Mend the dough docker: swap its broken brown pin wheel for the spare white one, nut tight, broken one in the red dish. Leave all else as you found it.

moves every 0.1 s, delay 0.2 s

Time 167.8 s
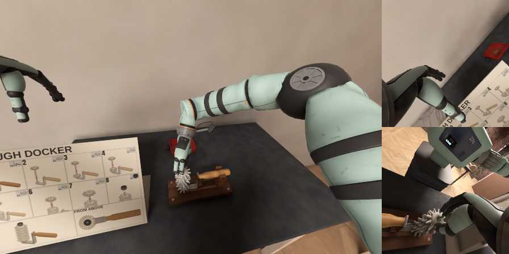C535 R496594322500600500467500406024t513521604i520558605m505557605e550518302 L418534316500600500514500401081t513510603i518411604m503410605e377524244

R501499499500535500500t500506499i500498500m500497499
R501498498500548500500t500499500i500501500m500499500
R502498498500552500500t500503499i500498499m500497499
R501498499500553500500t500499501i500499500m500501500
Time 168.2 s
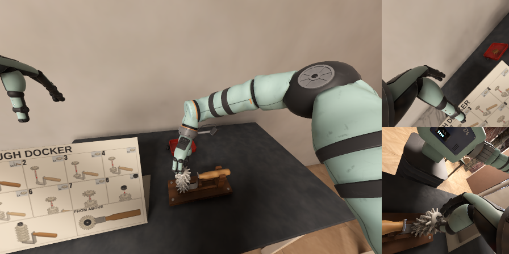C535 R495594322500600500435500424017t513525604i520555605m505554605e559514300 L418534316500600500514500401081t513510603i518411604m503410605e377524244

R500498499500553501500t500502500m500499500
R500498499500552501500t500506499i500497500m500497499
R501498499500553500500t500499500i500500501m500501500
R501498499501553500500
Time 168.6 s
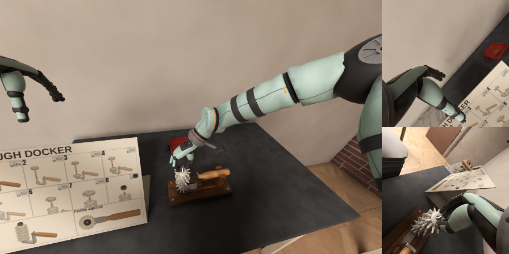C535 R495594322500600499400500495016t513525604i520554605m505553605e564503293 L418534316500600500514500401081t513510603i518411604m503410605e377524244

R501498499501552500500i500501500m500503501
R501498499501552500500
R501499499501553499500e447486473
R501499500501553499500e451494477
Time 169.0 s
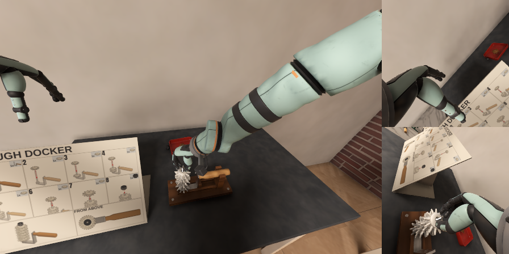C535 R495594322499600499427500569017t513525604i520554605m505554605e549491282 L418534316500600500514500401081t513510603i518411604m503410605e377524244

R502499500501552499500e460501485
R502499498500544499500t500494500i500506500m500506500e476507497
R502500497499528499500t500493500i500507500m500507500e491508506
R502499498500514499500e497506507
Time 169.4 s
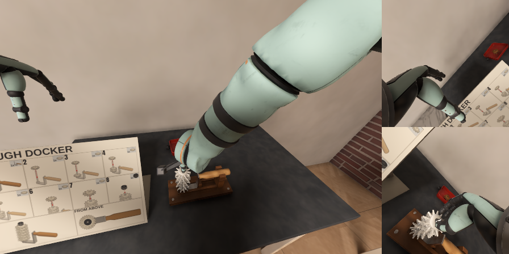C535 R496594323499600500498500600018t513524604i520554605m505555605e534491276 L418534317500600500514500401081t513510603i518411604m503410605e377524244

hold
hold
R500499498500500500500
hold
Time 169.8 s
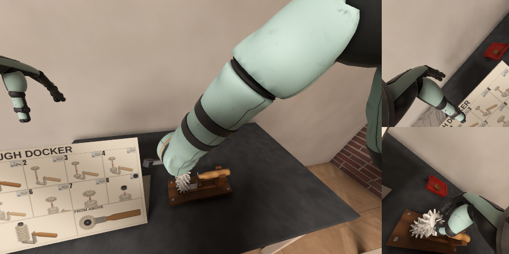C535 R496594322500600500517500599031t513518604i520561605m505561605e533492277 L418534317500600500514500401081t513510603i518411604m503410605e377524244

hold
R501499500500495500500e510503509
R502499499500488500500e525507519
R502500498500471500500e554516535
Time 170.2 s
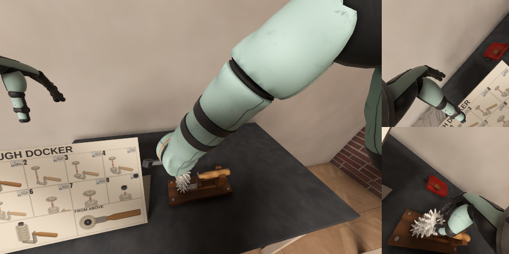C535 R496594322500600500516500599031t513517604i520561605m505562605e535492278 L418534317500600500514500401081t513510603i518411604m503410605e377524244

R502499499500455501500e571524539
R503498501500450501500
R502499500500449501500
R500499498500453501500e526508503
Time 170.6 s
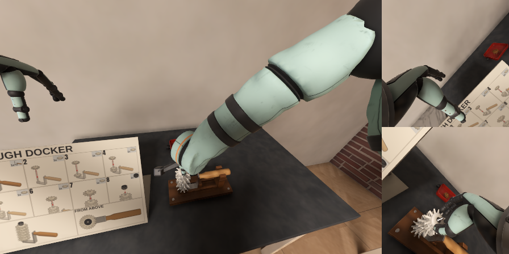C535 R496594322500600500465500594031t513517604i520561605m505562605e560500291 L418534317500600500514500401081t513510603i518411604m503410605e377524244

R500499498500458501500e491488490
R499498500500462502500e463477482
R499496500501467502500e467486489
R501497499500471500500e485501501
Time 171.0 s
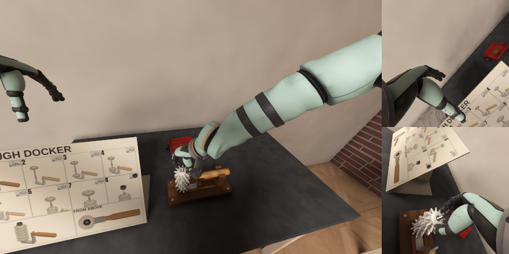C535 R495594322500600500413500550031t513517604i520561605m505562605e559496287 L418534316500600500514500401081t513510603i518411604m503410605e376524244

R503499499499472499500e496508508
R503500499500466500500e502517515
R501499499500456500500e508526522
R501499499500449500500e509535527
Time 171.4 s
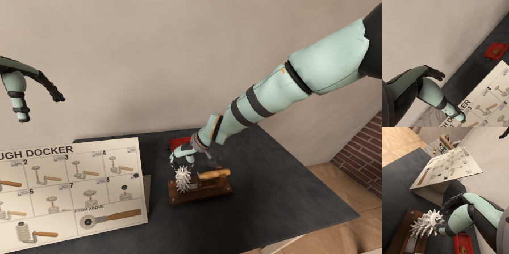C535 R495594322499600500400499504031t513517604i520561605m505562605e557499290 L418534317500600500514500401081t513510603i518411604m503410605e377524244

R501498500500448500500e504541528
R501499500500449500500
R501499500501449500500m500499500
R500498498500459500500t500504500i500496500m500495500
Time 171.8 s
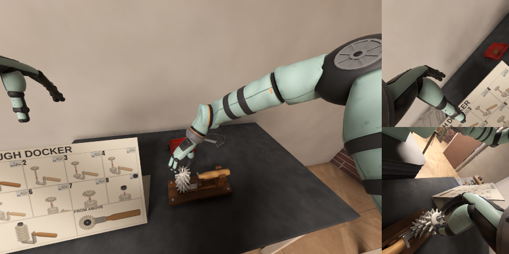C535 R496594322500600500425500434031t513517604i520561605m505562605e557514300 L418534316500600500514500401081t513510603i518411604m503410605e377524244

R499498497500475500500
R499498498500491501500t500504500i500496500m500495500
R501498499500504501500t500503500i500496500m500496500
R502499499500521500500t500503500
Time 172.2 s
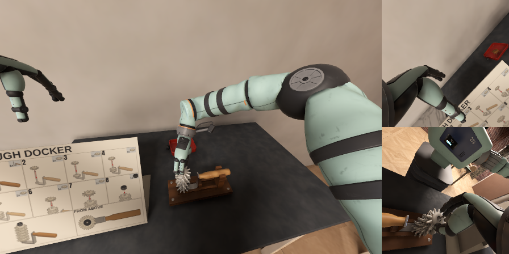C535 R496594322500600500467500405025t513520604i520558605m505557605e550518302 L418534316500600500514500401081t513510603i518411604m503410605e377524244

R501499499500539500500t500499500i500501500m500499500
R501498499500549500500t500504499i500498499m500497499
R501498498500553500500t500501500i500499500m501500500e525478487
R500498498500553501500t500503500m500498500
